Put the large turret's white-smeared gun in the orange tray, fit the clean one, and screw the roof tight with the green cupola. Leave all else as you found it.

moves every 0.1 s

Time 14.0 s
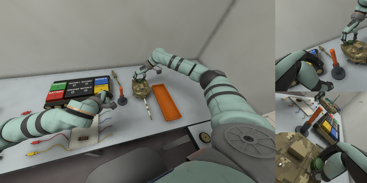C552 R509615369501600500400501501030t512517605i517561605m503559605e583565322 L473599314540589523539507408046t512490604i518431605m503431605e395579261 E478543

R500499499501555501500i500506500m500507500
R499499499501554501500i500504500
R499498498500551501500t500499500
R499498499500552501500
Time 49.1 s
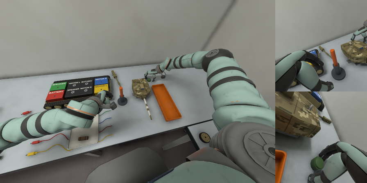C552 R531633390500600500409500541046t513509604i517570605m503566605e575546327 L473599314539589524539507408046t512490604i518431605m503431605e395579261 E478543

R500478497501500499500i500489500 L508482507500501500500
R502467490503499498500t500505500i500495500m500495500 L516475515
R507460482505499498500t500504500i500496500m500496500 L524473522500502500500
R513461472507498497500t500504500 L531480529
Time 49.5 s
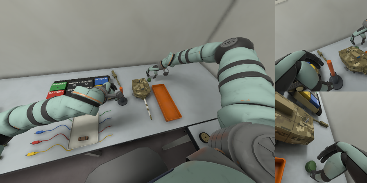C552 R533620386502600505409500540031t513517604i517560606m503560605e581533324 L480590321540589522537507407046t512490604i518431605m503431605e402573270 E478543

R517467463508498496500t500501500i500499500m500501500 L534489532501502500500
R514478466507498496500t500505499i500495499m500498500 L528497526501503500500
R510486473506498497500t500502500i501500500m500499500e515483484 L519503519
R509490477506499497500t500504500i500498500e515489485 L515505516501501499500
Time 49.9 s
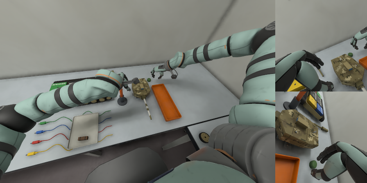C552 R539610373506598517407499538024t513521604i518556605m503558605e590519314 L492588334540589521534507406046t512490604i518431605m503431605e414571278 E478543

R510491478505499497500t500500501i500502500e518494484 L515506515501501499500
R509493482505499497500e518500486 L514506513501501500500
R506497490507499497500t500499500e512504492 L512506511501501500500
R498502492506497498500e512513496 L510507510
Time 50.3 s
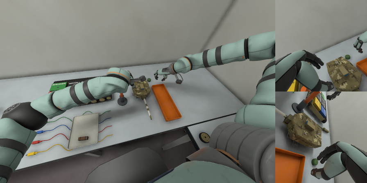C552 R543608367510596526407500536025t513521605i518558605m503558605e598517308 L498592340540589521532507406046t512490604i518431605m503431605e420571280 E478543

R493505491505496499500e522532494 L509507509501501500500
R501501496508498497500e530540487 L509507509
R508498499509500496500e524535487 L510506508500501500500
R507498499509499497500e518531489 L510506509500501499500
